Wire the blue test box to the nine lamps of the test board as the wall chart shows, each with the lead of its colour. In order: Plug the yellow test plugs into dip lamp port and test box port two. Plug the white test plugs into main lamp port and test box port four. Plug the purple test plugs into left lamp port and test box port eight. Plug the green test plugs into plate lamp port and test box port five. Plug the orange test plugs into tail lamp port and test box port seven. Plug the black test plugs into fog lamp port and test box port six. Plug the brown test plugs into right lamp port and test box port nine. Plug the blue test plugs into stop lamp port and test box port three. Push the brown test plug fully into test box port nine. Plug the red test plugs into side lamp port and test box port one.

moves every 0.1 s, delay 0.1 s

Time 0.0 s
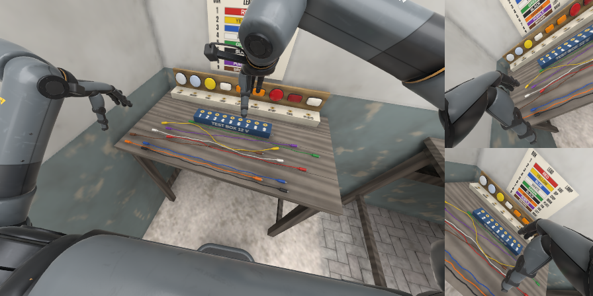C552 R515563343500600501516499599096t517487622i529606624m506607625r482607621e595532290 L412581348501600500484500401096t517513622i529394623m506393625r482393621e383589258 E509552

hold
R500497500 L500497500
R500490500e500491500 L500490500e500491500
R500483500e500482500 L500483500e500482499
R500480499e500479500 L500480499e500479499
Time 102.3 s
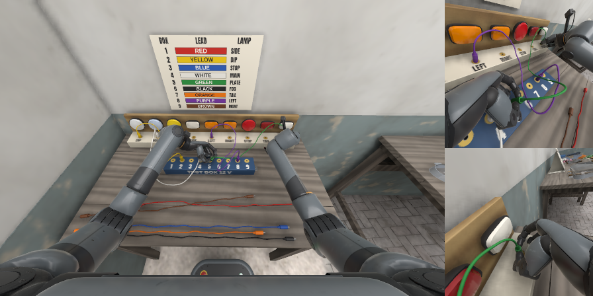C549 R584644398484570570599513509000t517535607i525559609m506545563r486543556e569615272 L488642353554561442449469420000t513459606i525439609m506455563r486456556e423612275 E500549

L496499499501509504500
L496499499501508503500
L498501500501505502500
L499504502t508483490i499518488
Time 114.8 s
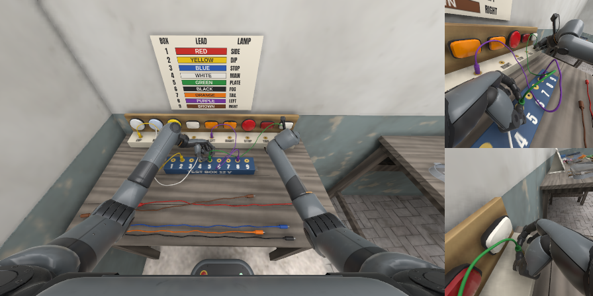C549 R584644398484570570599513509000t517535607i525559609m506545563r486543556e569615274 L485645360551569448438487423001t518468608i525444609m506456564r487458557e424609281 E500549

L499507501
L500506502
hold
hold
R501503500500500500500t503511495i499488494 L500504502t503478487i498519486m500499500r500499500
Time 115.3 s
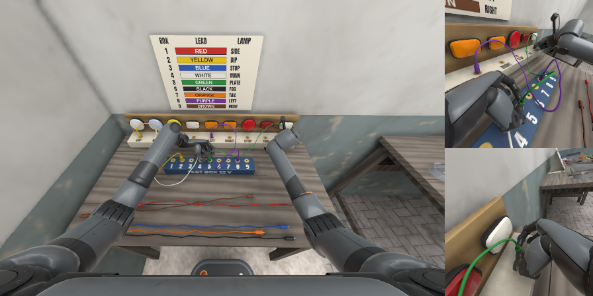C549 R584644398484570570599513509000t517535607i525559609m506545563r486543556e569615273 L485645360550569448438487423001t518468608i525445609m506456564r487458557e424609280 E500549

R500500501t500501500i500499500 L500501502500500500500t501488494i499508493m500500504r500501504
R500499501t500499500i500501500 Lt500500499i501495498m500500506r500500507
R500499500t500498500i500502500 L500500502t500505501i501490500m500502508r500500507
R501494499t500497500i500502500 L499494503t499506501i501489501m500500507r500500506
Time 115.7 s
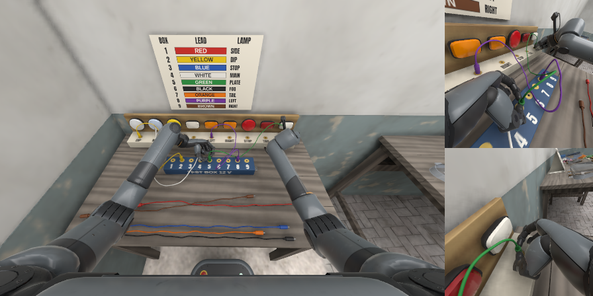C549 R584643397484570570599513509001t516535608i525560610m506545563r486543556e569615272 L485645359550569448438487423002t518468608i525444608m506456567r487459560e424609279 E500549

R501487496t500497500i500503499 L497487504t499505500i501493501m500500505r500501504
R502479487t501494500i501505499m500499504r500498504 L489478509500500500500t499503498i500498500m500499503
R502473477499499498500t501496500m500498507r500499505e509506483 L479471511501499502500r500501501
R492469467495495493500i500502500m500499509r500499505e510507480 L465468504503497507500i500501500
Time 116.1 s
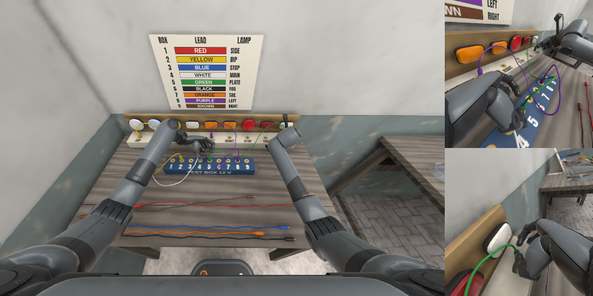C549 R584638394484570570599513509006t516531608i525563609m506544563r486543557e569616269 L482640361550569448438486423012t517474608i526434609m506457574r487459567e422608280 E500549

R481468460491492489500t500499500r500499506e507507479 L454468492505496511500t500499500
R473468457489491487500m500501505r500499505e505505482 L447469484506495514500
R468469456487490485500r500499505e505503487 L446471481506494515500
R467473456486489483500e505502490 L446474479506493516500t500499500
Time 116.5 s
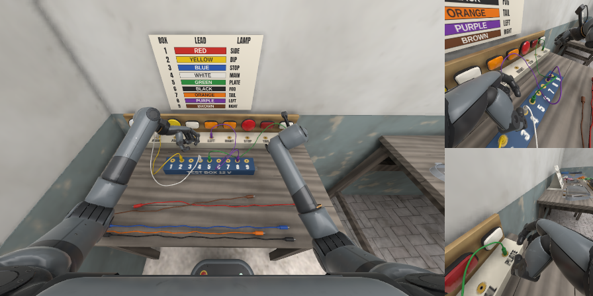C549 R578624378489579561598500518010t517528607i526565609m506543573r487541564e573619261 L463626360542579456446484418012t517474607i526435609m506456575r487460567e410605276 E500549

R468479456486488483500m500500501e505501492 L447477476507493517500
R470485455486488483500e506501492 L448482472507493518500
R472490454486488483500e507501492 L448487468507493519500
R473497454485488483500e505501491 L449493464508492520500
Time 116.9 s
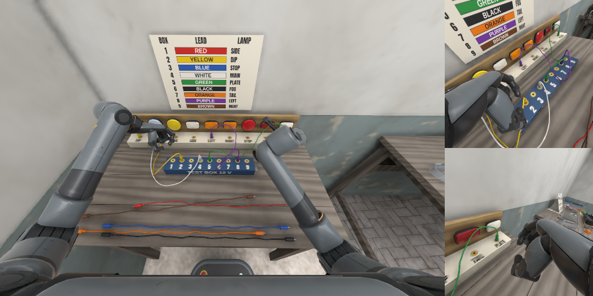C549 R564615357502590543591481536010t517528608i526565609m506544575r487540567e575620256 L439616350525592470460481410011t517473607i526435609m506456575r487460567e396602262 E500549

R475501454485488483500e494505485 L451498462508492520500
R477505454486488483500e483510476 L453503460508492521500
R478509455486488483500e478511470 L454508458508491521500
R478512455486488483500e477509465 L456512456508491521500
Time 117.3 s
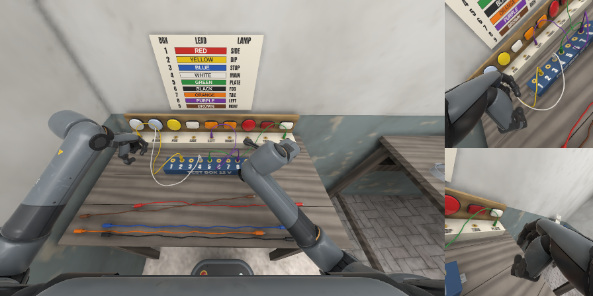C549 R554615337520595526576469557010t517528608i526565609m506544575r487540567e573622249 L416615334499599484478484404011t517473607i526435609m506456575r487460567e386599240 E500549

R480513456486489484500e479507462 L459514457508492521500
R485511466489492487500e484504468 L469513466506493517500
R490509476492494491500e489501476 L478511476505495512500
R492509482493495493500e496500482 L482510481504496510500
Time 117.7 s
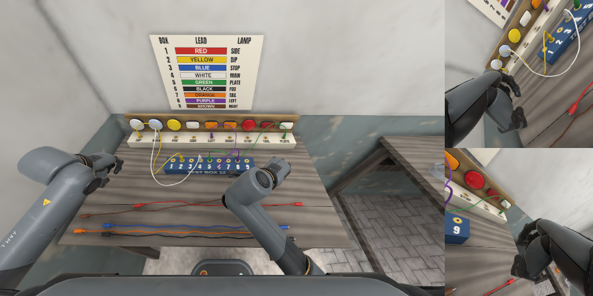C549 R547619319539591513558465573010t517528608i526565609m506544575r487540567e565625234 L398620318472596494494492401011t517473607i526435609m506456575r487460567e388596213 E500549

R492509483494495493500e499499485 L483510482503496510500e524511472
R491510478493494491500e497498478 L480512477504495511500e552533473
R488516467490492488500e496496468 L472518467506493515500e561524460
R484522458488490486500e497493461 L465524460508492518500e555500450
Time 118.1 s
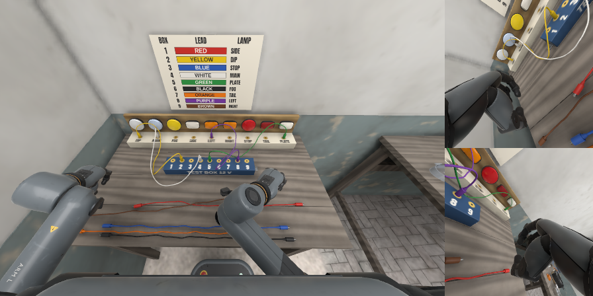C549 R543623309549587507547467581010t517528608i526565609m506544575r487540567e564625225 L389624308458591498501498400011t517473607i526435609m506456575r487460567e401602199 E500549

R483527455488489484500e496489456 L463529459508492519500
R483531458488489485500e495487457 L465532461507492518500
R486533466490491488500e494486463 L471534468506494515500e550499481
R490533475493494491500e498490476 L478534477505496512500e533499491
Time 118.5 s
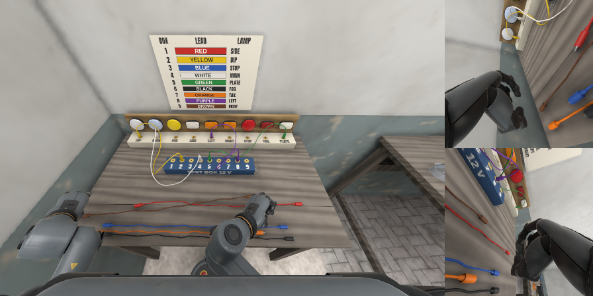C549 R537634291567574502526474593010t517528608i526565609m506544575r487540567e562620207 L373635292436576501512512401011t517473607i526435609m506456575r487460567e425601182 E500549

R493531483495496495500 L486532485503497508500e515499496
R496526490497498497500 L492528490501498504500e505500499
R498519496498499499500 L495520495e501502501
R500512499 L498512499501500501500e499502501
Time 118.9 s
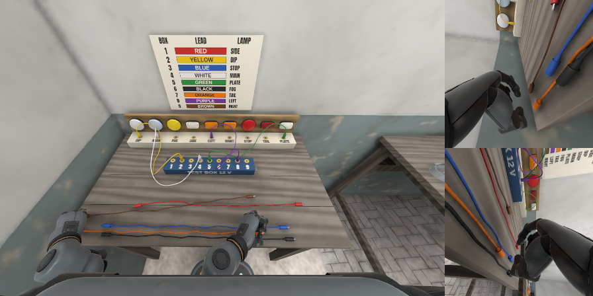C549 R533647282574567501517479596010t517528608i526565609m506544575r487540567e562618200 L366649284427568501515518403011t517473607i526435609m506456575r487460567e434601179 E500549

L500505500e499500500
R500501500500500500500 Le499499500
R500500500
hold
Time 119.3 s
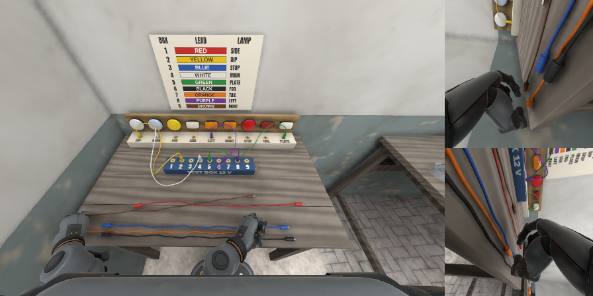C549 R533650282574567501517480596010t517528608i526565609m506544575r487540567e562618200 L365652283426567502515519403011t517473607i526435609m506456575r487460567e434601179 E500549

hold
L500500500
hold
hold
L499499499
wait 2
R499503499t500501500i500499500 L501503501i500501500
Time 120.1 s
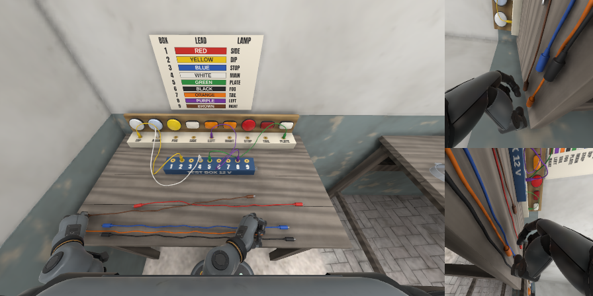C549 R533650282574567501517480596010t517528608i526565609m506544575r487540567e562618200 L365652283426567502515519403011t517473607i526435609m506456575r487460567e434601179 E500549

R499507498500499500500t501502499i500498499 L502507501t500498500i500502500e496500501
R499511498t501507498i499493497m500500498r500500498 L502511501t501491498i499508497m500500498r500500498e494500501
R500512497500499500500t500501500i500498500m500500501r500499500 L500513500t500499500i500501500m500500499r500500499e497501502
R500510497t501506498i500494498m500500498r500500498 L500511500500501499500t501493497i500507497m500500498r500500498e501503503
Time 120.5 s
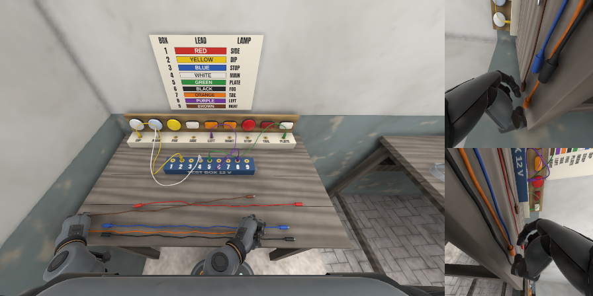C549 R533653281574567502516480597006t518530607i525562608m506544574r487540566e562617200 L366655283426567502515519403007t517470607i525438608m506456575r487460567e432601179 E500549

R500508496t499498501i500502501m500500501r500500501 L500509500t499503501i500497502m500500501r500500501e502503502
R500505496i500502501 L500506500500500500500t500499500i500502500m500500501r500500501
R500503497i500504502 L500504500t499503502i500496502
Rt500496502 L500502500t500502501
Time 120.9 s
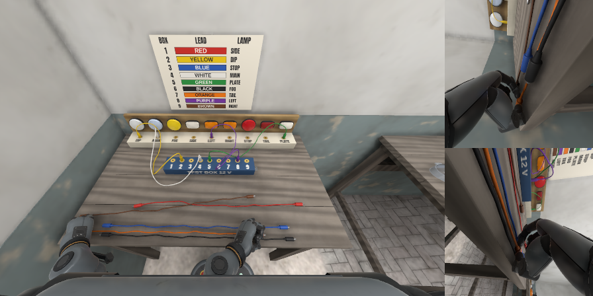C549 R533656280574567502516479597003t517533606i525561608m506544574r487540566e563617200 L366659284426568502514518403004t517468606i525440608m506456574r487460566e433602180 E500549

Li500496502
Rt501495503
Rt501495503 Li500496502
Rt501494503
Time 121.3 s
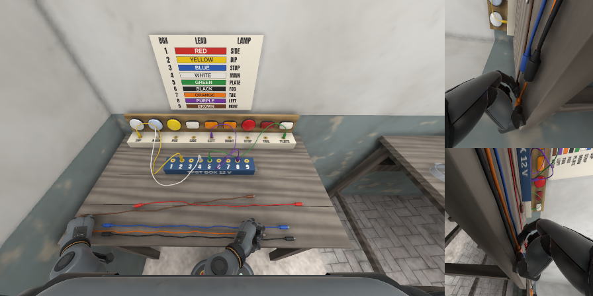C549 R533657280574567502516479597004t517533606i525563609m506544575r487540567e563617200 L366659284426568502514519403006t517469607i525439608m506456574r487460567e433602180 E500549

Rt501498503i500498500 Lt500498501i500499502
Rt501502502i500495500 Lt501495500i500503501
Rt501502501 Li500504501
Rt501502501i500495500 Lt500496500
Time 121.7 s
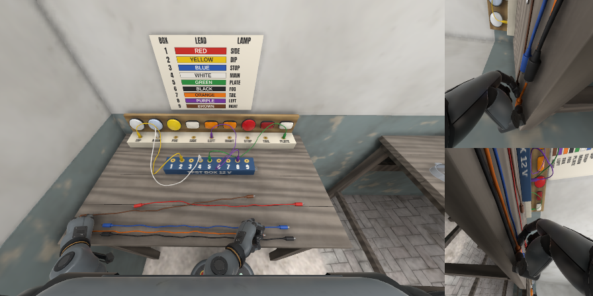C549 R533657280574567502516479597002t517533607i525561609m506544575r487540567e563617200 L366659284426568502514519403004t517468608i525439608m506456575r487460567e433602180 E500549

Rt501500500i500497499 Lt500500499i500501499
Rt501506497i499492495m500500498r500500498 Lt501494497i500506497m500500498r500500498
Rt502512494i499487492m500500497r500500497 Lt502489494i499511494m500500497r500500497
Rt503514494i499486492 Lt502487493i499513493
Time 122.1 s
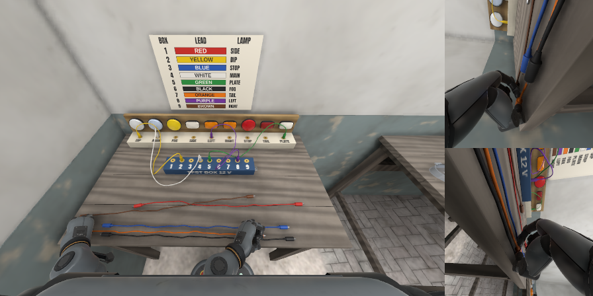C549 R533657280574567502516479597001t517534607i525559609m506544574r487540566e563617200 L366659284426568502514519403001t517466607i525440608m506456574r487460566e433602180 E500549

Ri499486492m500500497r500500497 Li499514493m500500497r500500497
R500499500m500500497r500500497 L501500499m500500497r500500497
R500496500499500500500i499485491m500500497 L501497499t503488495m500500497
R499491500t503513494i499486492m500500497r500500497 L502491500i499514492m500500497r500500497
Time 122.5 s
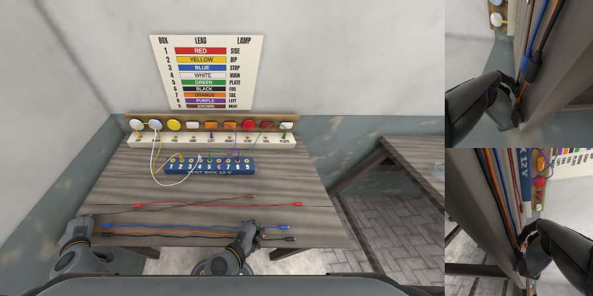C549 R533656280574567502516480597000t516535607i525559609m506544570r487540562e563617200 L366658284426568502514519403000t516464606i525440609m506456570r487460562e433602180 E500549

R498487500t502508496i499490494m500500497 L502486500t503491496i499511494m500500497
R498485500t502506497i499493496m500500497r500501497 L503485500t503496498i500506496m500500497r500499497
R498484500m500500497e494497494 L503485500m500500497
R498487500m500500497r500501498e494497493 L502487501m500500497r500499498
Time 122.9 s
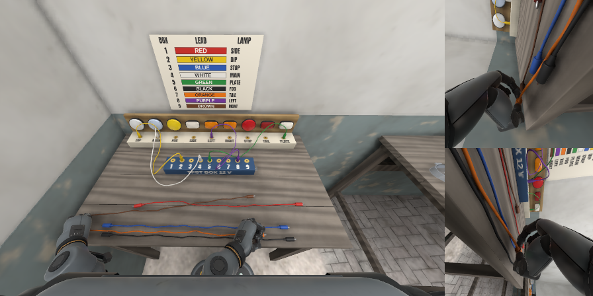C549 R532651280574568502516480597000t516534607i525558609m506544567r487541559e562617199 L367653283426568502514519403000t516465607i525441609m506456566r487459559e432600178 E500549

R499491500m500501498r500501498 L501491500m500499498r500499498
R499495500 L501495500
hold
hold
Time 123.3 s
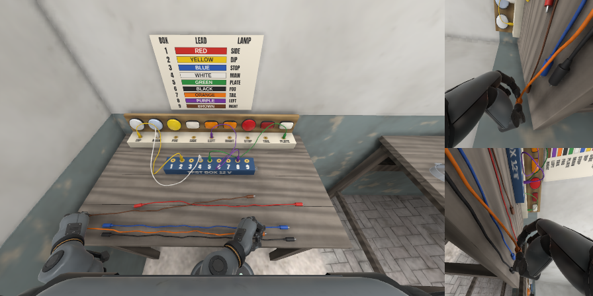C549 R531647279574567502516480597001t516534607i525558609m506545564r487542557e561616197 L367649284426568502514519403001t517466607i525441608m506455564r487458557e431598177 E500549

hold
R503496506502501502500t502508497i499492495r500501500 L505495506499501498500t502493498i500507496r500499500
R507490513503502504500t502509496i499490494 L512490512497503495500t502492497i499509495
R511484521504504507500t502510496 L520484520495505493500t502491497
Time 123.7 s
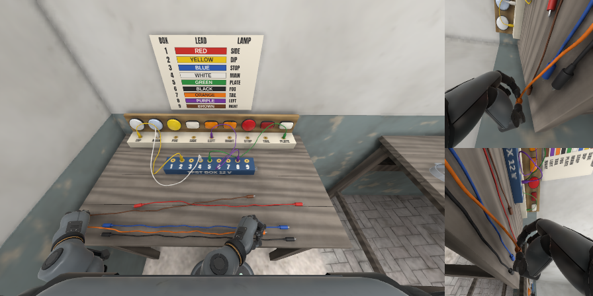C549 R532646281572569502517479596001t516534607i525558609m506545564r486543556e561616198 L369648285428569502513517402001t517465607i525441608m506455564r486457556e429598177 E500549

R514480527506506510500i499489494 L526478527494506490500i499510495
R517475534508507512500 L532473534493508487500t502488495i499512493
R520471540509508514500 L537470538491509485500t503486494i499514492
R522469543510509516500t503511495i499488493 L539469540489510483500t504484492i499516490e446500547
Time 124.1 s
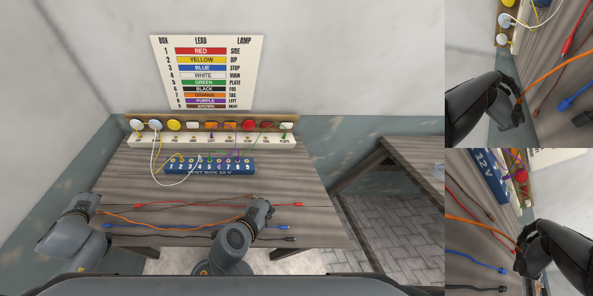C549 R539636294561579503530473592000t516534607i525558610m506545564r486543556e559618201 L381638298440580502505506400000t516465607i525441609m506455564r486457556e412595182 E500549

R524470544510510516500t503514493i499486491e492512532 L539469542489511482500t505482491i499517488
R524471545511510517500t504516492i499484490e497514542 L538469543489512482500t505481489i499519486
R524471546512510518500t504518491i499483488e502513548 L537470543489512481500t505480488i498520485
R525472546512511518500t505520489i499481486e503509550 L535471543489511481500
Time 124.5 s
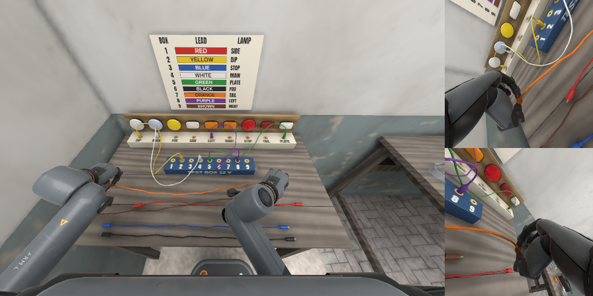C549 R548624314539592509551470581000t515535607i525558610m506545564r486543556e555623215 L399625316462593496487490401000t516465607i525441609m506455564r486457556e391596206 E500549

R525474546512511518500t505522487i498479484e506504550 L533472543488511480500
R524476545512511519500e513501549 L530475542488512479500
R524478544512511519500t507521488e520497547 L527477541489512479500e503499568
R523481543513512518500e523494542 L525480540489511479500e510498564
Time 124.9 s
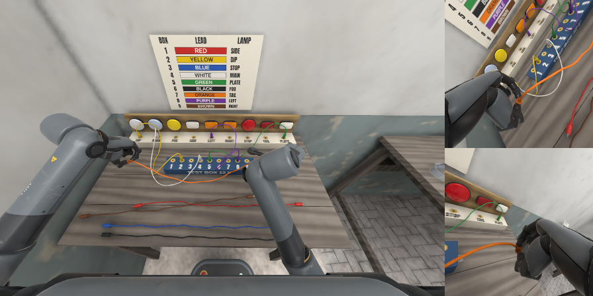C549 R558613334514597521571475566000t513535607i525558610m506545564r486543556e558626237 L414613334488598483465479409000t515464607i525441609m506455564r486457556e384596238 E500549

R523484541512512518500e522491535 L523483539489511479500
R522485540512511519500e518491530 L521485538489512480500
R522486540513511519500e511491527 L521486537489512480500
R522487541513512518500e503492525 L521486537489512480500e518479551
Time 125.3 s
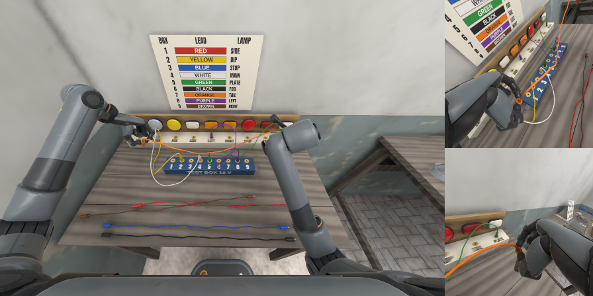C549 R567605353491592538587488549000t514535607i525558610m506545564r486543556e567622254 L425606350512593465442478421000t515464607i525441609m506455564r486457556e389593265 E500549

R521487541512512518500e505490524 L521487537489511480500e520473550
R520489538511510517500e504490522 L519488535490510482500e522470546
R519490535510510516500e498492521 L518489532491509483500e528469545
R511497527508508512500e498494514 L527495524494505488500e528482532
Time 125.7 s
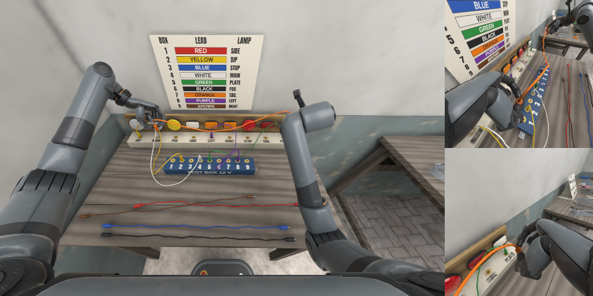C549 R575599371475579556594506533000t514535607i525558610m506545564r486543556e569618265 L434600365529579446424484436000t515464607i525441609m506455564r486457556e399582288 E500549

R497508516504505505500e500498503 L545508513497498495500t508480489i499521484
R487517508502503500500e501501497 L556517505499493499500
R484519505501502499500t508517490i499482487m500501499e501502495 L560519502501491500500
R484519506500502500500t507513493i499485490m500501498r500501499e497502497 L560519502501490500500
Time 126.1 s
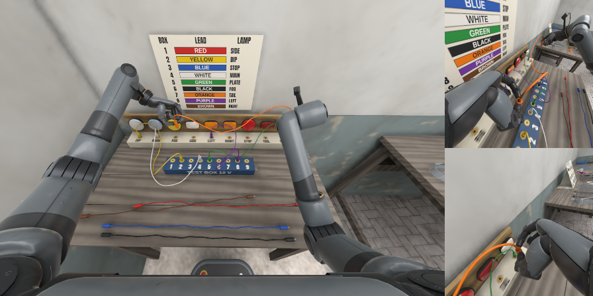C549 R573603379474574562596511527000t514535607i525558610m506545564r486543556e568617269 L455603370537574443425487435000t515464607i525441609m506455564r486457556e409581296 E500549

R485520507500502500500t506509496i499489493e494502498 L561520503500490500500
R484521508500502500500r500500499e497501499 L560522503500491500500
R484522508500503500500m500500501r500499500e501500500 L559524501500491500500
R486524510501504501500e502499502 L557526498500490499500
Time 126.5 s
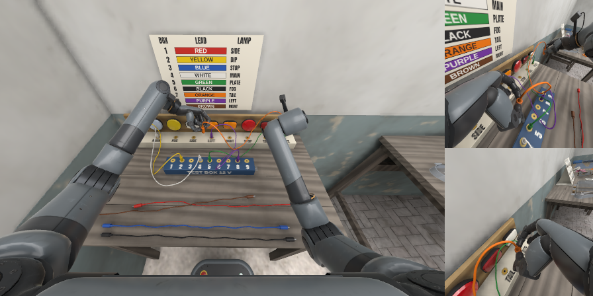C549 R566612382476574562597511524001t517534608i525558610m506546562r486544555e567618268 L482612371543574448434487426000t516465607i525441609m506455564r486457556e417590295 E500549

R487528511501505501500e496500503 L552530493501489499500
R490530513501506501500e492499504 L538534487501489499500
R493531514501507502500e498497507 L519537480500491498500
R497530512501507502500t503512494i499488493m500499500r500500501e503496507 L505536480500493498500t507481490i499519485
